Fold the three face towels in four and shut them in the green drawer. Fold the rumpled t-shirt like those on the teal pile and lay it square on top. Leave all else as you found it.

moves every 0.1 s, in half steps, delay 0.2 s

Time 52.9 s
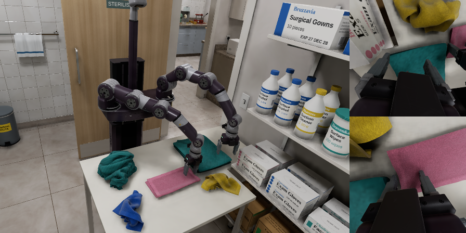C528 R554746530493599493413490451060e501653549 L606716547500600500401500488094e562614578

hold
hold
R496498501500500498460
R496498501500500498460
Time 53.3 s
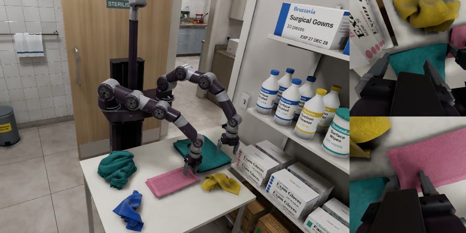C528 R554747530492599493413490451060e501653549 L606716547500600500401500488094e562614578

R498496500500500500460
R496498501500500500474
R496498501
hold
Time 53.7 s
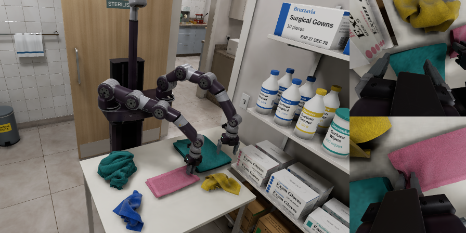C528 R554747530493600493413490451004e501652549 L606716547499600500401500488094e562614578

R496502501
hold
hold
R496502501
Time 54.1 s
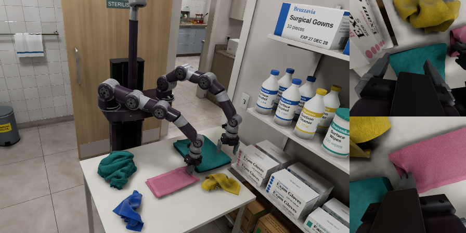C528 R554747530493600493413491451004e501652549 L606716547500600500401500488094e562614578

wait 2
R496502501
hold
R496504501
hold
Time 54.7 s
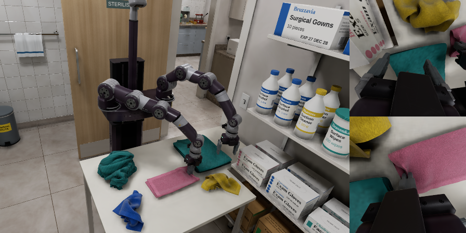C528 R554747530493600493413491451004e501653549 L606716547500600500401500488094e562614578

R496502501
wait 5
R496504501
hold
hold
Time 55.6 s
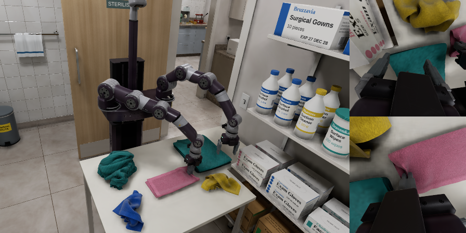C528 R554747530493600493413490451004e501653549 L606716547500600500401500488094e562614578

R496500501500500498540
R496496501501500496540
R498490500503498494532
R500484500505498493500
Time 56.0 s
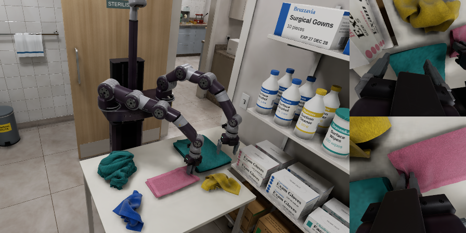C528 R554747530494600494413492451043e501651548 L606716547499600500401500488094e562614578

R502482502505500493500
R500482502503500493500
R498486502503500494500
R498490502503500496500
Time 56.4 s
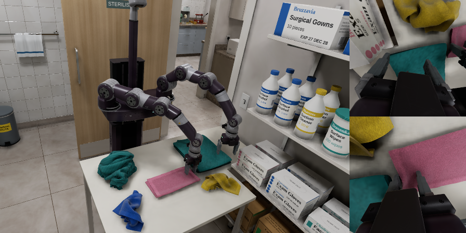C528 R555744530499600497413498450045e501644547 L606716547499600500401500488094e562614578

hold
hold
hold
hold
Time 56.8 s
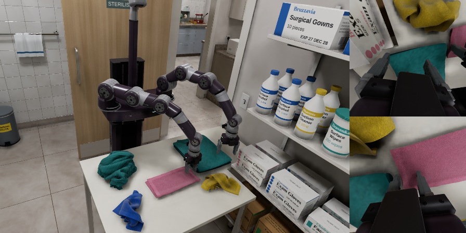C528 R555743531501600498413500450045e501642546 L606716547499600500401500488094e562614578

R496498501
R492498500 L492498500 B501502500
R486498499 L486498499 B502505500
R482496497 L482498499 B503508499
R480498498 L480498498 B504510499
R476498498 L474498499 B505512499
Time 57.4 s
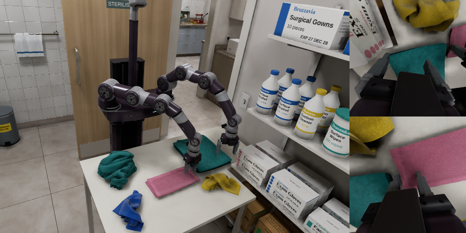C528 R554743531501600498413500450045e502641546 L606716547500600500401500488094e562614578

R472498497 L472496499 B505513499
R468496498 L470496498 B505513499
R468496498500498500500 L470498498500498500500 B505513499
R470498496 L468498498 B506513498
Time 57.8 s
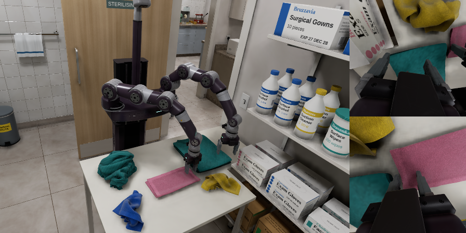C528 R555743530501600498413500450045e507636546 L606716547500600500401500489094e565611578

R472498497 L472498497 B505513498
R476498498 L476498498 B504512499
R480498500 L480496498 B504509500
R482498501 L482496501 B503507500
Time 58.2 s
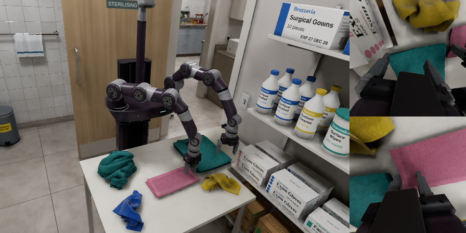C528 R555743530501600498413500450045e513630545 L606716547500600500401500488094e569608578

R488498498 L488498500 B502504499
hold
hold
hold
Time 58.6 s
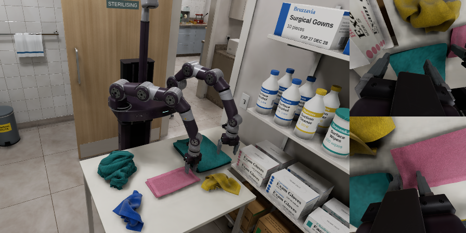C528 R555743530501600498413500450045e515629545 L606716547500600500401500489094e570607578

hold
hold
R494502499
R491506496502500500500
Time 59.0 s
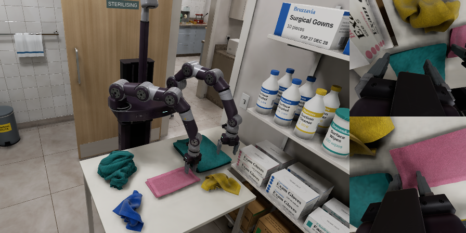C528 R554743530501600498413500450045e515629545 L606716547500600500401500489094e570608578

R487508493
R485510493502500500500
R487508493502500500500
R491506496
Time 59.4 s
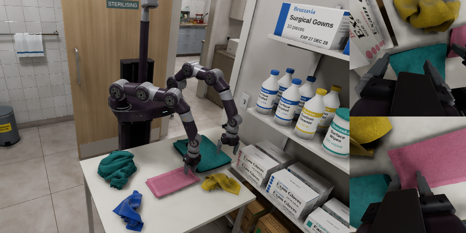C528 R553745529500600499413500450045e514631543 L606716547499600500401500489094e570608578

R494502499
hold
hold
hold
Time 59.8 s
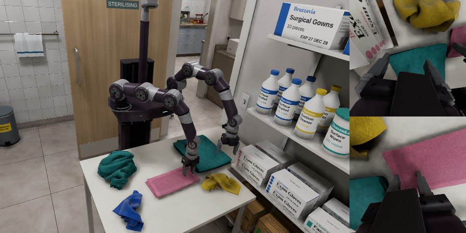C528 R552746528500600500413500450045e514631542 L606716547499600500401500489094e570608578

hold
R498498500
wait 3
R498500502
R498506502
R498510500
R498510500
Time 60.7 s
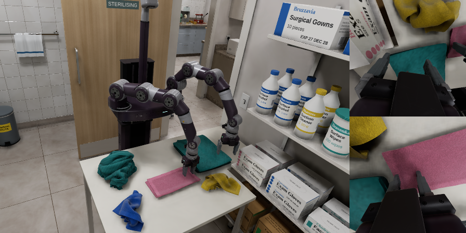C528 R552746528500600500413500450045e514631542 L606716547500600500401500489094e570608578

R496508501
R496508501
R496510501
R496514501
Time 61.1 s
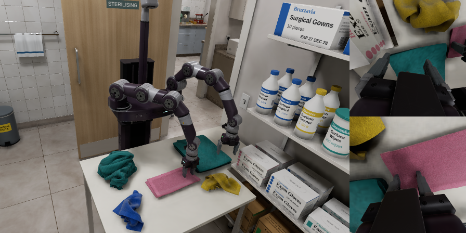C528 R552749528500600500413500450045e514634542 L606716547500600500401500489094e570608578

R498498502
hold
hold
hold
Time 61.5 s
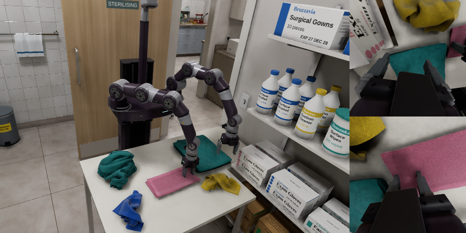C528 R552749528500600500413500450045e514634542 L606716547499600500401500489094e570608578

hold
hold
R496500501500500500490
R496502501502500500490
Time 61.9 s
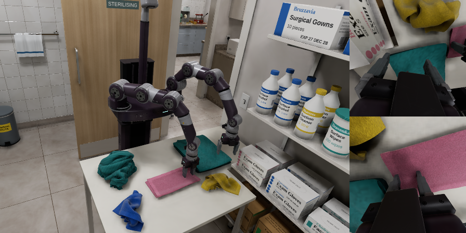C528 R552748528500600500413500450045e514634542 L606716547500600500401500489094e570608578

R498504502502500500490
R498502500500500500490
R496502499500500500490
R496504501500500500490
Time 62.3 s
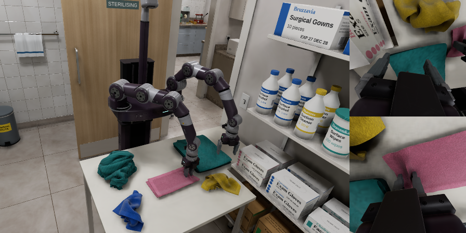C528 R552749528500600500413500450025e514634542 L606716547500600500401500489094e570608578

R496504501500500500492
R496504501500500500492
R496504501500500500495
R496504501500500500495
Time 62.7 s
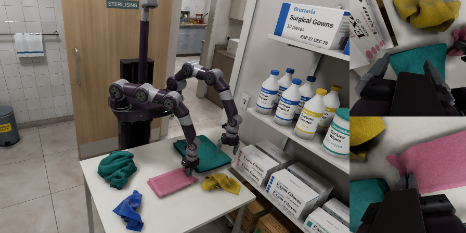C528 R552749528500600500413500450009e514634542 L606716547500600500401500489094e570608578

hold
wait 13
R492494499
R491482496502500498500
R489470496503500494500
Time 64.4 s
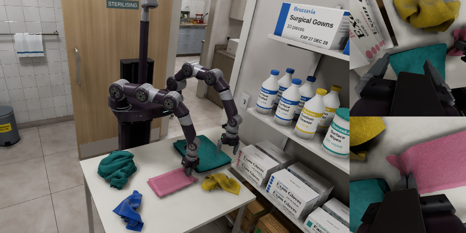C528 R552748528500600500413500450007e514633542 L606716547499600500401500489094e570608578

R487462493503500493500
R483460493503500493500
R479462490505500493500
R478464488505500493500
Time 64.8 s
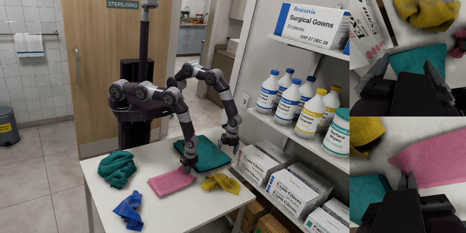C528 R549741527505600503413506450007e512625540 L606716547499600500401500489094e570608578

R476466485506500491500
R472468485506500491500
R472470487506500491500
R478476490503500493500
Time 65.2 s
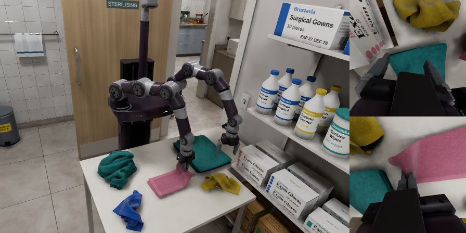C528 R544734523511599507414513451007e507616535 L606716547499600500401499489094e570608578

R485484493
R493490497502500498500
hold
hold
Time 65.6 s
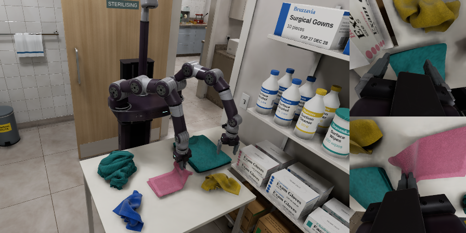C528 R541730522514599508414517451007e505612533 L606716547499600500401500489094e570608578

hold
hold
R489494496503500496500
R481490492504500491500
R472488487507498487500
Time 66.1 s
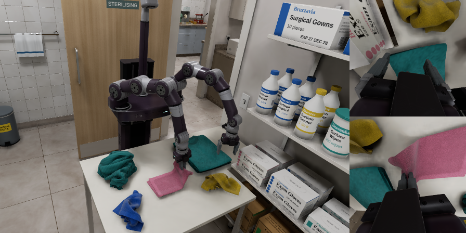C528 R541730522515599509414517451007e504612532 L606716547499600500401500489094e570608578

R467486482509496485500
R465486479509496485500
R465488479509498485500
R465494481509498485500
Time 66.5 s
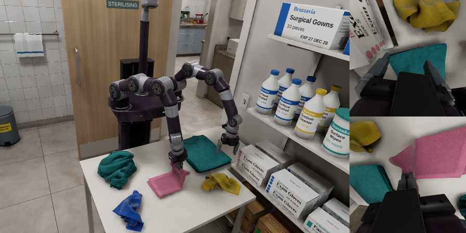C528 R535728518523596514417527451007e497609526 L606716547499600500401500489094e570608578

R465500481507498485500
R465506481507500487500
R465510481508500487500
R465514479508500487500
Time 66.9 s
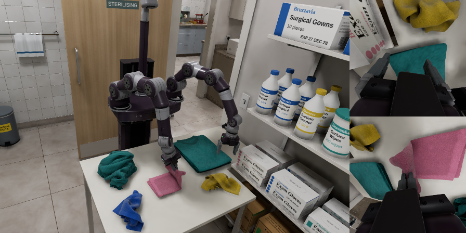C528 R528727513533592520421539452007e489610519 L606716547499600500401499489094e570608578

R465518481508500487500
R467520482506500489500
R468522484506500489500
R472524485506500489500
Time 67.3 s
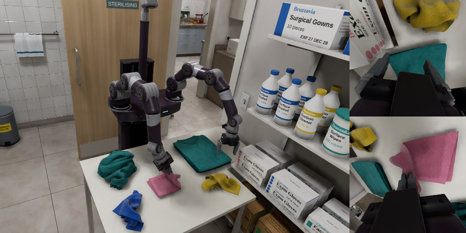C528 R522730509540588525425547454007e483614513 L606716547499600500401500489094e570608578

R472528487506500491500
R474530487503500493500
R474530487503500493500
R479522490503500494500
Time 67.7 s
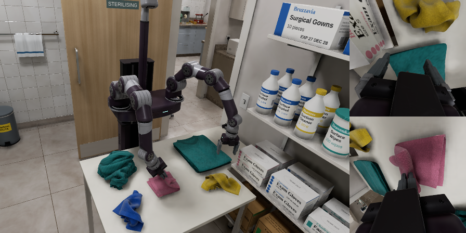C528 R515737505547583529429555456006e475624506 L606716547500600500401500489094e570608578

R487514493503500496500
R493506497
R496500499500500498500
hold
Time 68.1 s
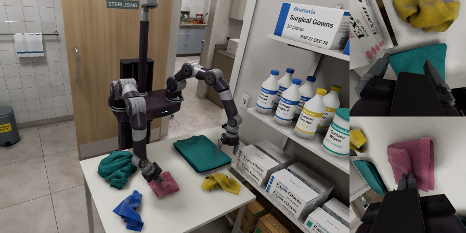C528 R511742503550581531431559458006e472629503 L606716547500600500401500489094e570608578

hold
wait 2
R500494502500502500540
R500490502500502500540
R500488500500500500540
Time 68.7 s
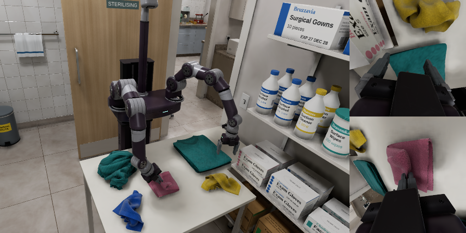C528 R511742503550581531431559458006e472629503 L606716547500600500401500489094e570608578

R500490500500500498523
R500494502
R500496502
hold
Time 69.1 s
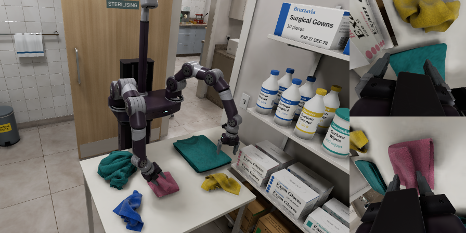C528 R511740503550581531431559458052e472627503 L606716547500600500401500489094e570608578

hold
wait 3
R492490499
R485478493498498502500
R481466492
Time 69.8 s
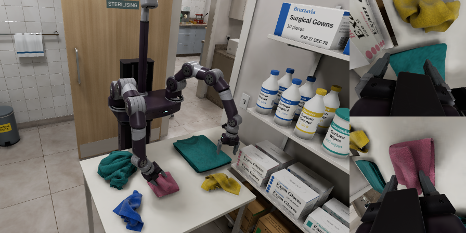C528 R511739503551581531431559458060e472626503 L606716547500600500401500489094e570608578

R481460490
R487458495494500509500
R492460499488500520500
R498462502485498524500
